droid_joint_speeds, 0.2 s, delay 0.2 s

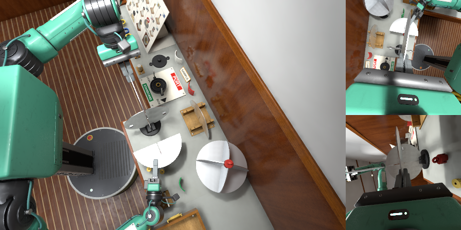R joints 3 41 -17 111 -62 55 12, 481 -148 148, 17 98 -8, 1 -9 -100, 2. L joints 89 40 -50 120 -74 98 8, 453 106 461, 11 -42 -90, -97 -24 -1, 2. Torso joints 724. Base. Camera 536 -229 1021, 6 31 -95, 99 -16 1

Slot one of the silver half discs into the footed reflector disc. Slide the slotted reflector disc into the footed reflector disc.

[0.00, 0.00, 0.00, 0.00, 0.00, 0.00, 0.00, 1.00, -0.19, 0.08, -0.04, 0.12, -0.13, -0.12, -0.05, 1.00, 0.000, 0.000, 0.000, 0.00]
